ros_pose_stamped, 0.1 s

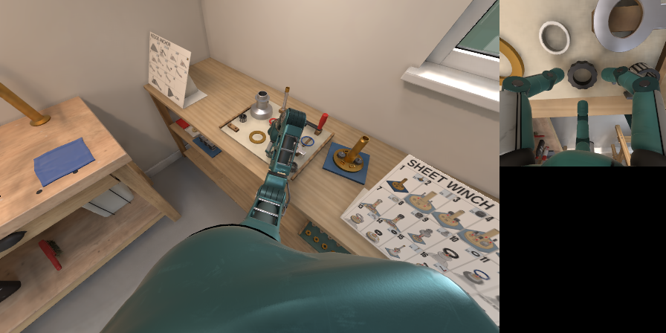R 516 -301 55, 0 0 -100, -99 11 0, 60, tips 0 -38 152, 33 19 153, -33 19 153. Base. Camera 97 -24 640, 53 -19 -83, -33 -94 0
pose: {position: {x: 0.5162, y: -0.3013, z: 0.0547}, orientation: {x: -0.666, y: 0.746, z: 0.001, w: 0.002}}
gripper: {position: 0.0603}
thumb: {thumb_x: 0.0000, thumb_y: -0.0384, thumb_z: 0.1523}
index: {index_x: 0.0335, index_y: 0.0193, index_z: 0.1526}
middle: {middle_x: -0.0332, middle_y: 0.0192, middle_z: 0.1526}
base: {forward: 0.0000, left: 0.0000, turn_left: 0.000}

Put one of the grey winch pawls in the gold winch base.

pose: {position: {x: 0.5171, y: -0.3018, z: 0.0476}, orientation: {x: -0.667, y: 0.745, z: 0.001, w: 0.001}}
gripper: {position: 0.0605}
thumb: {thumb_x: 0.0000, thumb_y: -0.0392, thumb_z: 0.1522}
index: {index_x: 0.0336, index_y: 0.0193, index_z: 0.1525}
middle: {middle_x: -0.0333, middle_y: 0.0192, middle_z: 0.1525}
